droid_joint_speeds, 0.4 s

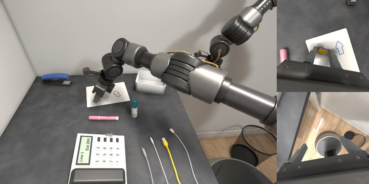R joints 130 -10 -131 103 -35 29 -157, 457 13 61, 0 0 -100, 0 -100 0, 110. L joints 96 12 -134 25 -57 23 -37, 789 398 19, 36 19 -91, 47 -88 0, 40. Torso joints 565. Camera 287 687 545, 49 -57 -66, -73 -68 4

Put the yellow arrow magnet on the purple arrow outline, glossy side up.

[0.00, 0.00, 0.00, 0.00, 0.00, 0.00, 0.00, 0.00, -0.07, -0.14, -0.34, -0.28, 0.07, 0.36, 0.08, 0.66, 0.000]
